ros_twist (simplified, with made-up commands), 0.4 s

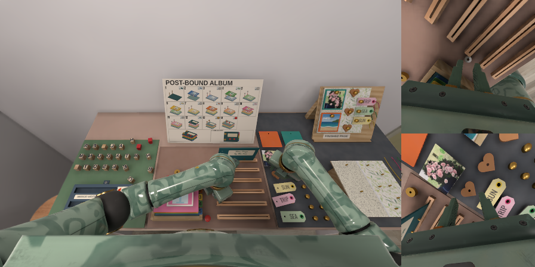R 367 -313 846, 17 -15 -97, -68 -73 0, 44. L 293 -53 831, 0 1 -100, -87 -50 -1, 22. Base. Head 0 54. Camera 107 0 1472, 58 0 -81, 0 -100 0

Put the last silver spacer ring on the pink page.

right_twist: {linear: {x: 0.000, y: 0.000, z: 0.000}, angular: {x: 0.00, y: 0.00, z: 0.00}}
right_gripper: {position: 0.044}
left_twist: {linear: {x: -0.002, y: 0.002, z: -0.028}, angular: {x: 0.00, y: 0.00, z: 0.00}}
left_gripper: {position: 0.022}
cmd_vel: {linear: {x: 0.000, y: 0.000}, angular: {z: 0.000}}
head: {pan: 0.00, tilt: 0.00}
